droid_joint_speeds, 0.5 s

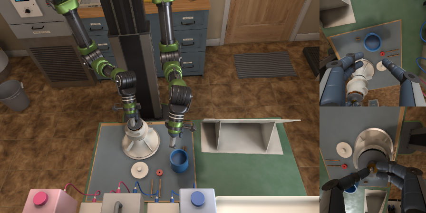R joints -40 4 107 -24 -76 -146, 462 36 1022, 3 -1 -100, -100 -7 -3, 12, tips 0 -15 130, 12 15 131, -12 14 131. L joints 5 13 102 17 -76 156, 600 234 1062, 3 -1 -100, 94 -35 4, 42, tips 0 30 145, 12 -29 147, -12 -29 147. Torso joints 788. Base. Camera 1101 234 1983, -60 -6 -80, 2 100 -9

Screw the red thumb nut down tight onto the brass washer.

[0.08, 0.03, 0.15, 0.06, -0.15, 0.02, 0.77, 0.000, -0.014, 0.000, 0.000, 0.011, 0.000, 0.000, 0.013, 0.000, -0.25, 0.11, -0.81, -0.10, 0.73, 0.10, 0.67, 0.000, 0.000, 0.000, 0.000, 0.000, 0.000, 0.000, 0.000, 0.000, 0.000, 0.000, 0.000, 0.000]
